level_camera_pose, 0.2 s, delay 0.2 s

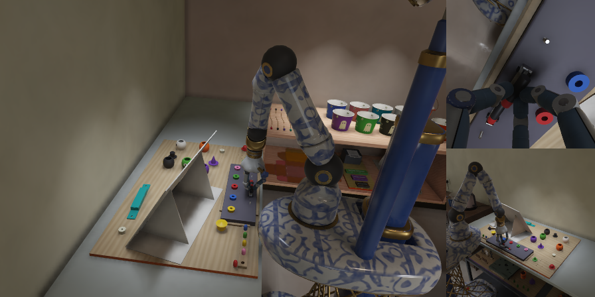R 149 717 1031, 0 100 2, -100 -1 9, 6, tips 0 -18 146, 5 5 145, -7 4 145. Base. Camera 787, 3 47 88, 100 -6 0
R537679508500600502400499509006t500500500i500500500m500500500 B500500500

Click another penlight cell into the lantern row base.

R537683507501600505400500507000t500507497i493494495m507496496
